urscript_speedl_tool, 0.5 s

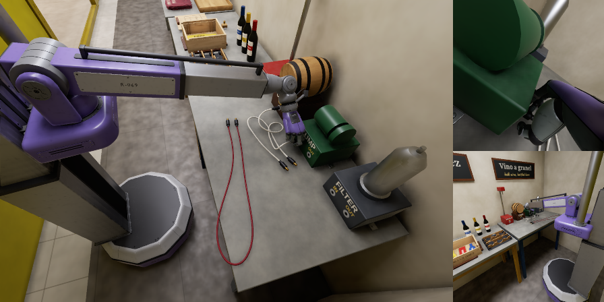R 296 661 550, 11 99 -3, 28 -6 -96, 28, tips 15 26 122, 24 69 123, 7 69 123, -9 31 78, -18 32 70. Base. Camera 1522, 1 80 59, 100 -1 0

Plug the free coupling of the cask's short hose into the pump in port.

speedl(in_tool([-0.002, 0.002, 0.002, -0.01, -0.01, 0.01]), a=5)
rq_move(179)
set_thumb([0.000, 0.000, 0.000])
set_index([0.000, 0.000, 0.000])
set_middle([0.000, 0.000, 0.000])
set_ring([0.000, 0.000, 0.000])
set_little([0.000, 0.000, 0.000])
set_base([0.000, 0.000, 0.000])
